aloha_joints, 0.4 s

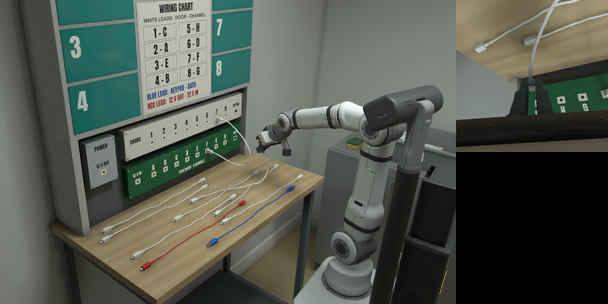R joints 20 -9 119 -4 27 5, 515 -170 121, 62 -25 -74, 38 93 0, 11. Torso joints 289. Base. Camera -236 1134 774, 52 -75 -41, -81 -58 2
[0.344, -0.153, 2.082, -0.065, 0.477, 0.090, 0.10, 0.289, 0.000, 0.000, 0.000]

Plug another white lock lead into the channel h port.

[0.365, -0.026, 1.957, 0.340, 0.522, -0.490, 0.00, 0.289, 0.000, 0.000, 0.000]
